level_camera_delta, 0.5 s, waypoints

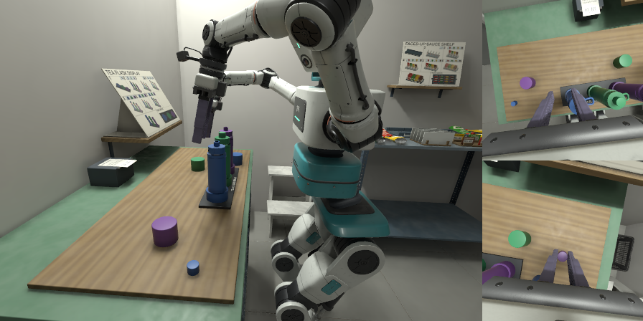R -155 259 1103, -18 98 1, 3 0 100, 24. L -114 159 648, -22 98 2, 7 -1 100, 45. Base. Camera 394, 1 33 94, 100 -2 0

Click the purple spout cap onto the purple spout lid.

R570420383500499499490 L497569361498501487500 B500500500
